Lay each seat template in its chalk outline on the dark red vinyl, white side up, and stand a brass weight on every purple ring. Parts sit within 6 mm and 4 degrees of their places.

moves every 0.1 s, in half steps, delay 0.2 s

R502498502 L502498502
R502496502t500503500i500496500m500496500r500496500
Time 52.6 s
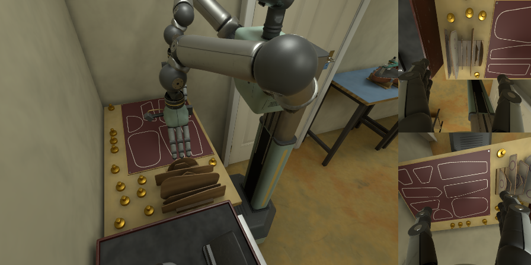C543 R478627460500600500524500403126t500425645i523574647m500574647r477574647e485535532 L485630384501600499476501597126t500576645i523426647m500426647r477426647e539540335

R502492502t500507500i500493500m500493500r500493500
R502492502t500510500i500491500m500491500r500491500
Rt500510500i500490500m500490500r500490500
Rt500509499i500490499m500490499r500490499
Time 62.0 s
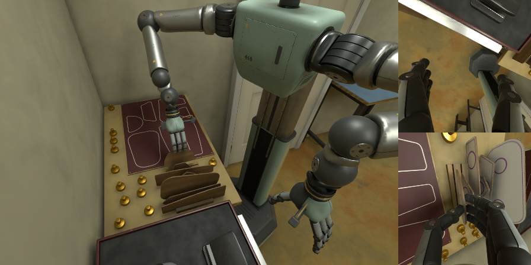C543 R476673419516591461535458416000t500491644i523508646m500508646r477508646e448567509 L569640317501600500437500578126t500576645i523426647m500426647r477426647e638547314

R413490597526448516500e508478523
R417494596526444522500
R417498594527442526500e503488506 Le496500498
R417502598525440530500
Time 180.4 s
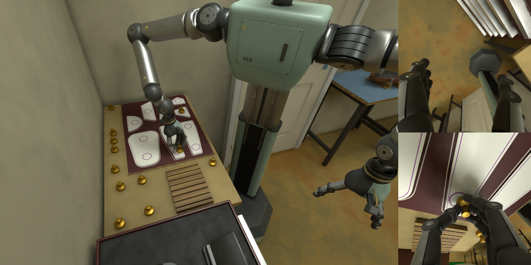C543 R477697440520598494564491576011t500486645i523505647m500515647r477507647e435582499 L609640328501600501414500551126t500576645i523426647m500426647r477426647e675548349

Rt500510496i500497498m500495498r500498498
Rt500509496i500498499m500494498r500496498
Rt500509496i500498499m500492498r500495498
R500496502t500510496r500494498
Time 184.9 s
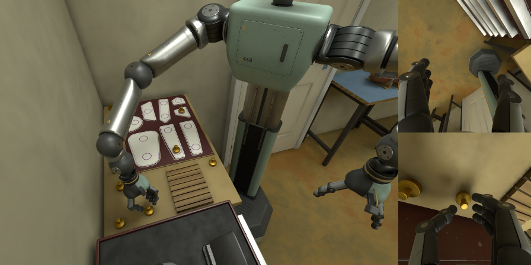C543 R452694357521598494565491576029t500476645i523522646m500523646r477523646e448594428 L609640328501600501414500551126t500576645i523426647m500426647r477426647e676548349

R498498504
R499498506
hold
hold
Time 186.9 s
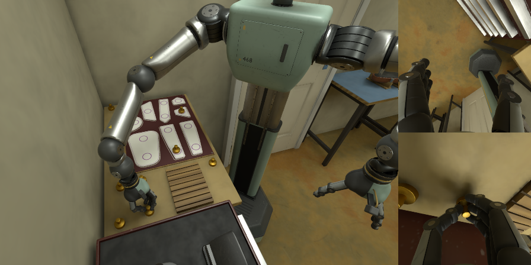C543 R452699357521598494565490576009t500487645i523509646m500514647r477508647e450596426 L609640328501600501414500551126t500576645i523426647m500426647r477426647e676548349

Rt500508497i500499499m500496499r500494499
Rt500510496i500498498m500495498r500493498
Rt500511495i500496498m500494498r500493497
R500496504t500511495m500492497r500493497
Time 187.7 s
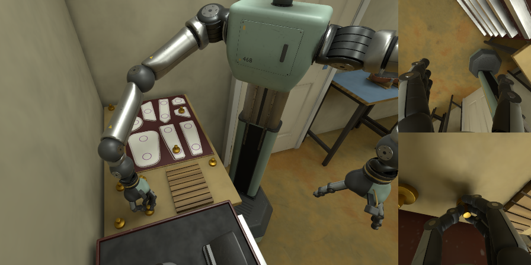C543 R452698357521598494565490576004t500491644i523503644m500513646r477506646e449595427 L609640328501600501414500551126t500576645i523426647m500426647r477426647e676548349

R516444561500494500500t500511495r500492497
R521450594500488500500t500512494i500498499m500490496r500491496
R529464618500482500500t500514493i500497499m500489496r500490496e453482599
R532478628502478500500t500515493e461480600
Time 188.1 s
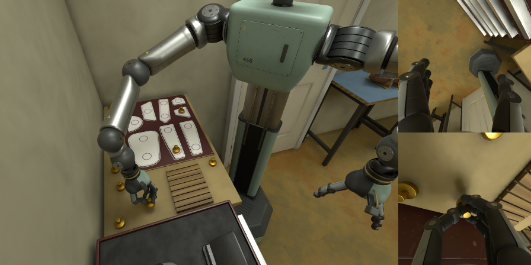C543 R454689365521598495562491578004t500491644i523502644m500513646r477506646e440592441 L609640327501600501414500551126t500576645i523426647m500426647r477426647e676548350

R534484625502476500500i500498499m500488495r500490495
R534490623502476500500
R534490623502476500500
R534492627502476500500
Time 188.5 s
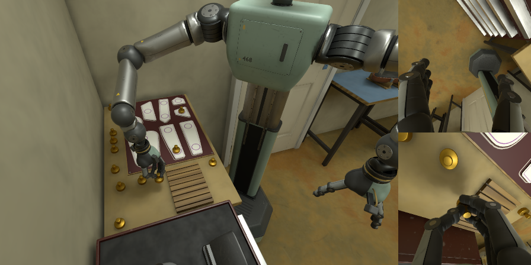C543 R460685393520598499549491587003t500492644i523499643m500513646r477505646e433588463 L609640328501600501414500551126t500576645i523426647m500426647r477426647e676548349

R534494625500476500500
R532496628500474500500
R532498628502474500500
R534500625502476500500
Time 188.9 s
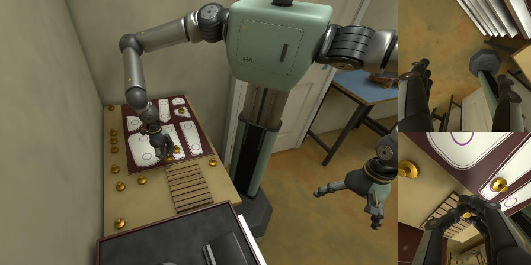C543 R467683420519598503533491594003t500492644i523499643m500513646r477505646e432583484 L609640328501600501414500551126t500576645i523426647m500426647r477426647e675548349

R534502623500478502500
R534504625500476502500
R534506625502476500500
R532508626502478500500
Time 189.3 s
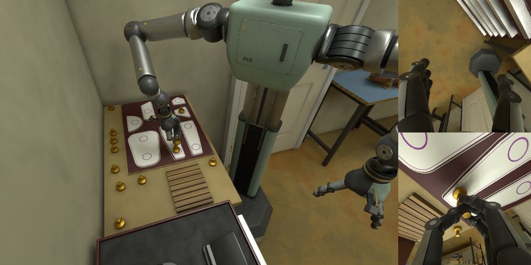C543 R474684447517598507515491598003t500493644i523499643m500513646r477505646e435575502 L609640328501600501414500551126t500576645i523426647m500426647r477426647e675548349

R532512624500478500500
R531520620500480500500
R529526610500484502500
R519532573
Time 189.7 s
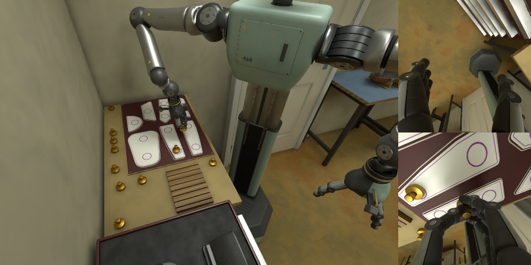C543 R481687474515598511498490599003t500493644i523499643m500513646r477505646e439565515 L609640328501600501414500551126t500576645i523426647m500426647r477426647e675548349

R509536535500496500500
R503524510
R500508502
hold
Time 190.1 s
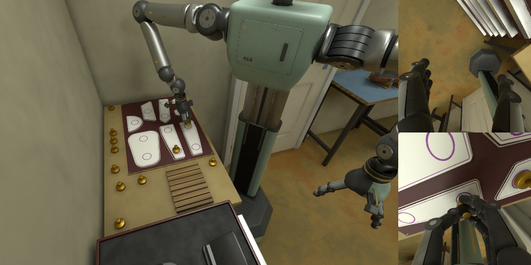C543 R485694487514598512491490599003t500493644i523499643m500513646r477505646e440565516 L609640328501600501414500551126t500576645i523426647m500426647r477426647e675548349

hold
Rt500513493m500487494r500490496
hold
R502498500
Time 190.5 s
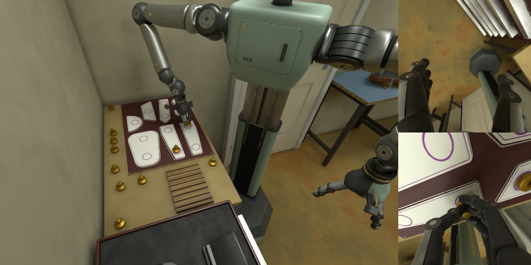C543 R485694487514598512491490599003t500493644i523499643m500513646r477505646e440565516 L609640328501600501414500551126t500576645i523426647m500426647r477426647e675548349

hold
R502498500
hold
hold
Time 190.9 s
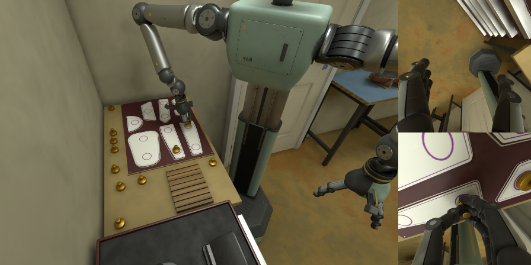C543 R485694487514598512491490599002t500492644i523499643m500513646r477505646e440565516 L609640328501600501414500551126t500576645i523426647m500426647r477426647e675548349

R502506502t500510495m500490496r500493497
R502514500t500503499m500497499r500497499
R502512500t500499500m500501500r500501500
R500506500i500501500
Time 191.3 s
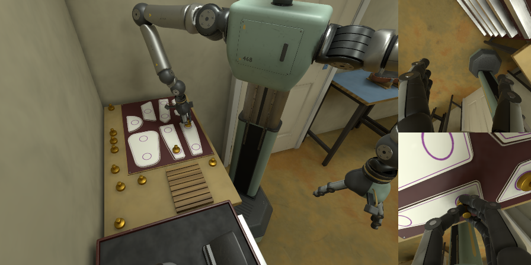C543 R485696487514598512491490599004t500492644i523499643m500513646r477505646e440567515 L609640328501600501414500551126t500576645i523426647m500426647r477426647e675548349

Ri500502500m500501500r500501500
R500502502t500499500r500501500
Rt500497500i500504501m500502500r500503500
R500496502t500492500i500511502m500507500r500510500
R500474502t500487500i500516503m500512500r500516500
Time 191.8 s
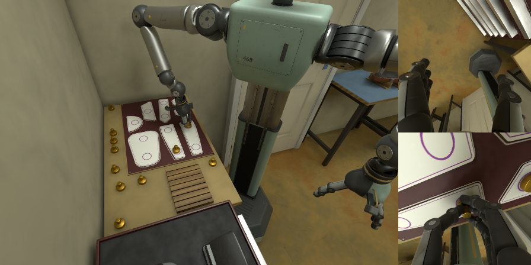C543 R485697487515598512491490599008t500490644i523501643m500515647r477507646e439567514 L609640328501600501414500551126t500576645i523426647m500426647r477426647e675548349

R504450496t500487500i500517502m500511499r500517499
R521448464500496500500t500492501i500512502m500505500r500509500
R539460428500494498500i500507501r500502500
R551476405500490498500m500498501
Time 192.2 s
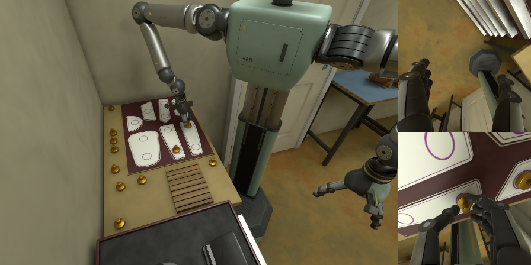C543 R485690486514598512491489599030t500478644i523517645m500526646r477523646e440564516 L609640328501600501414500551126t500576645i523426647m500426647r477426647e675548349

R552490397500488498500m500497500e472604398
R552496393500486498500m500497500
R552496393502486498500m500497500
R556500396502488498500m500498500
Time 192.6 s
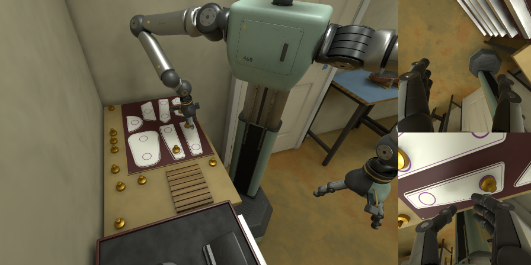C543 R496686464515598512484490598031t500476645i523522646m500525647r477523646e435584496 L609640328501600501414500551126t500576645i523426647m500426647r477426647e675548349

R558502394500488498500e511556336
R556506396500488498500e515518324
R554508396502486498500e523490321
R551514401502488498500e536488348
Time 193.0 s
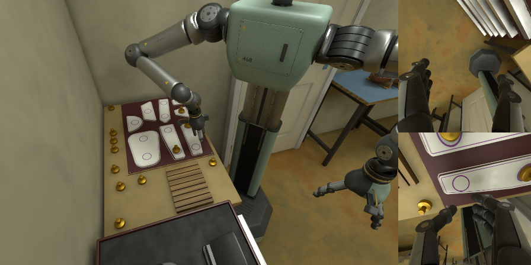C543 R508686440515598514474491596029t500476645i523522646m500523647r477523646e437596461 L609640328501600501414500551126t500576645i523426647m500426647r477426647e675548349

R546520411500490498500e544502389
R531530443500494498500e534516438
R514532479
R504520498
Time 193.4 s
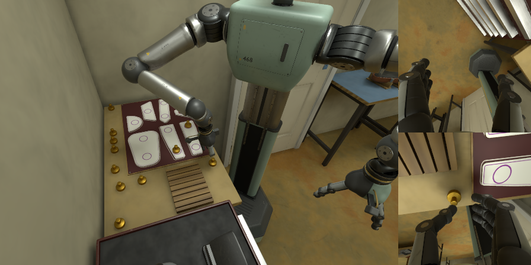C543 R518690419515598516466490594029t500476645i523522646m500522647r477523646e445596436 L609641327501600501414500551126t500576645i523426647m500426647r477426647e675548349

R500506502
hold
hold
R498514500t500503500i500499501m500498500
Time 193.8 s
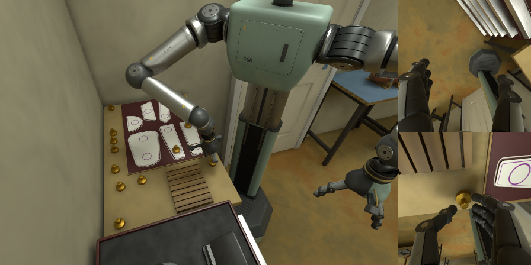C543 R519694418516597516466490594029t500476645i523522646m500522647r477523646e446598436 L609640328501600501414500551126t500576645i523426647m500426647r477426647e675548349

R498528498t500506500i500496501m500495500r500496501
R498526500i500495500m500495500
R498518502t500506500i500494500m500495500r500495500
Rt500506500i500494500m500495500r500494500
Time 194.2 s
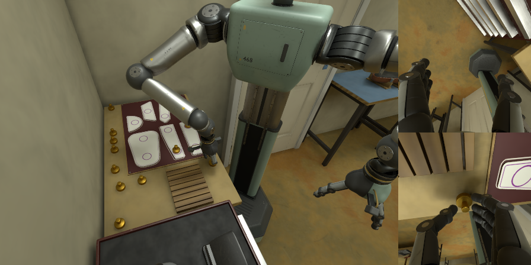C543 R518698417515597516466490594023t500479645i523520647m500520647r477521647e446600436 L609640328501600501414500551126t500576645i523426647m500426647r477426647e675548349

Rt500506500i500494500m500495500r500494500
Rt500506500i500494500m500495500r500495500
Rt500506500i500494500m500499500r500494500
R500500502t500506500i500494500r500494500
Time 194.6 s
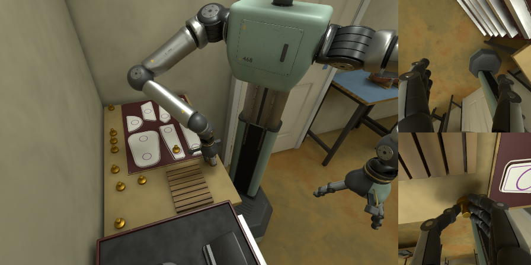C543 R518699417516597516466490594011t500486645i523513647m500515647r477515647e447601436 L609640328501600501414500551126t500576645i523426647m500426647r477426647e675548349

Rt500501500i500494500r500494500
Rr500494499
Rt500506498i500498499m500496499r500498499
Rt500513494i500496497m500493497r500495497
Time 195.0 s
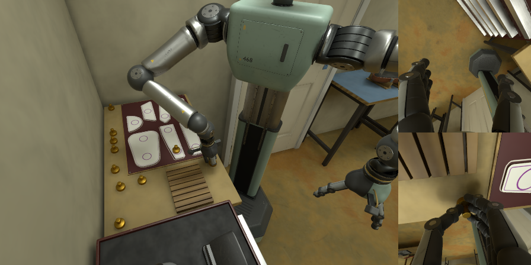C543 R518699417516597516466490594008t500489646i523506647m500515647r477509647e447601436 L609640328501600501414500551126t500576645i523426647m500426647r477426647e675548349

Rt500515493i500495497m500491497r500493497
Rr500492497
Ri500497499m500491497r500492497
Rr500492496
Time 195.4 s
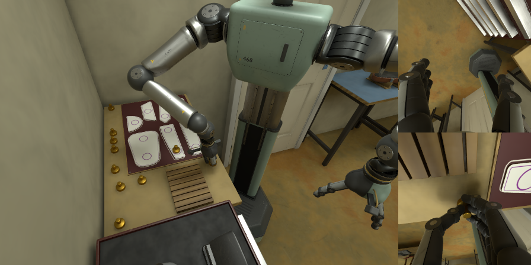C543 R518700417515597516466490594003t500493644i523501645m500513647r477508647e447601436 L609640328501600501414500551126t500576645i523426647m500426647r477426647e675548349

Rm500490496
R500494502
R500492502
R498482502
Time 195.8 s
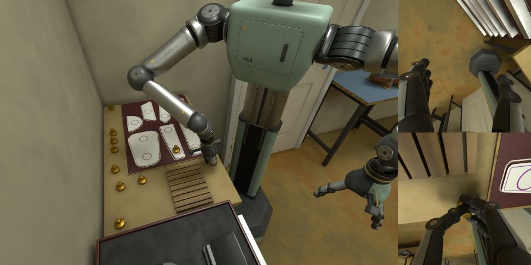C543 R518699417515597516466490594003t500493644i523499644m500513647r477507646e447601436 L609640328501600501414500551126t500576645i523426647m500426647r477426647e675548349

R495472507
R482456522
R466446543498500500500r500493497
R444456570498500504500t500513493i500499499m500490496r500492497
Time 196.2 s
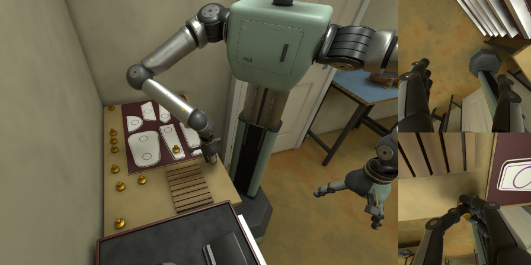C543 R518695418515598516466490594003t500493644i523499644m500513647r477507646e444597438 L609640328501600501414500551126t500576645i523426647m500426647r477426647e675548349

R430480589499500506500t500515492i500498498m500489495r500491496
R425500594499500506500t500516492i500497499m500488496
R432516585498500504500m500488495
R453528557i500499500r500490496e489486573
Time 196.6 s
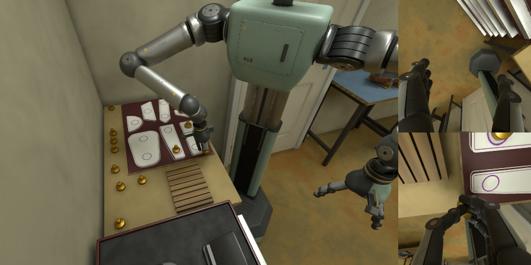C543 R505688433512598514467490594002t500493644i523498643m500513646r477507646e435590458 L609640328501600501414500551126t500576645i523426647m500426647r477426647e675548349

R478534524e499498528
R495522507
R500506502500500502500
hold
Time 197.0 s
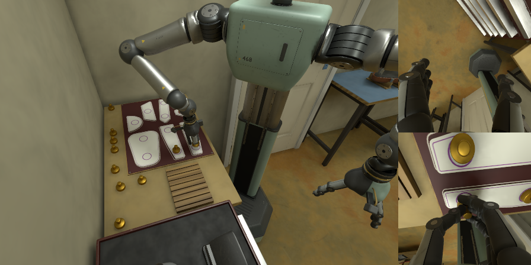C543 R496694444511598514467490594001t500494644i523497643m500513647r477507646e433589469 L609640328501600501414500551126t500576645i523426647m500426647r477426647e675548349

hold
hold
hold
R502506500t500507497m500493498r500495498
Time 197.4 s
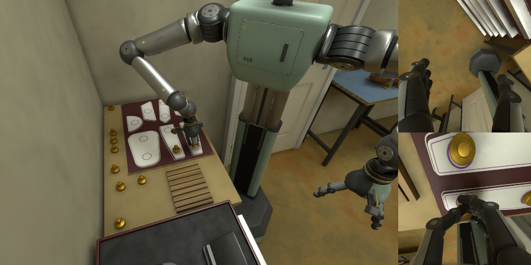C543 R497694443510598514466490594001t500494644i523496643m500513647r477507646e433589468 L609640328501600501414500551126t500576645i523426647m500426647r477426647e675548349

R502514498t500499500m500499500r500499500
R500512500i500501500m500501500r500501500
R500506502
Rt500500499i500502500m500501499r500501499
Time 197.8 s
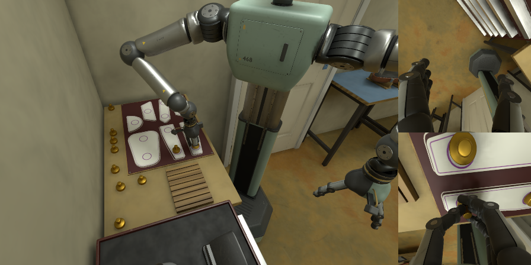C543 R497697443510598514466490594004t500492645i523496643m500514647r477508647e434591468 L609640328501600501414500551126t500576645i523426647m500426647r477426647e675548349

Ri500502500m500501499r500502499
Rt500495500i500506501m500505500r500505500
R500496502t500489500i500515503m500509500r500510501
R500470502t500484500i500519503m500512500r500514500
